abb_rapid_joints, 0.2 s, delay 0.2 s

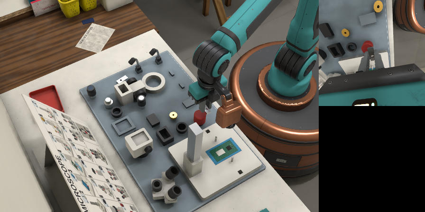R joints -13 1 108 0 71 -76, 635 130 94, 0 0 -100, -100 1 0, 15. Camera 1164 743 1183, -30 -51 -80, -85 53 -2
MoveAbsJ [-12.9,0.6,108.2,-0.4,70.9,-76.2], vmax, fine, tool0;
g_MoveTo 14.9;

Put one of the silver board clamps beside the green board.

MoveAbsJ [-20.7,4.5,103.6,0.0,71.3,-68.6], vmax, fine, tool0;
g_MoveTo 0.2;
